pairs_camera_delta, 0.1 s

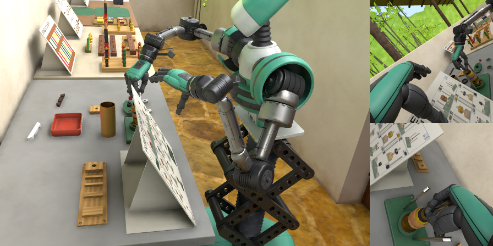R -180 -105 1386, -6 89 45, -59 33 -73, 0, tips 15 45 120, 23 52 122, 5 54 122, -10 40 60, -21 40 54. L -46 -84 1064, -46 48 75, 49 84 -23, 96, tips 15 12 123, 21 -106 124, 4 -106 125, -13 -107 122, -28 -104 102. Base. Camera 1536, 7 -89 -46

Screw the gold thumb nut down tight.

R: position x=-2 y=+5 z=+1 rotation rx=-1.2 ry=+22.1 rz=+11.3 grip=+1 thumb thumb_x=+0 thumb_y=-7 thumb_z=+3 index index_x=+1 index_y=+5 index_z=+3 middle middle_x=+1 middle_y=+3 middle_z=+3 ring ring_x=+0 ring_y=+0 ring_z=-1 little little_x=+0 little_y=+0 little_z=-1 | L: position x=-1 y=+1 z=+0 rotation rx=+0.0 ry=+0.0 rz=-0.1 | base forward=+0 left=+0 turn_left=+0.0
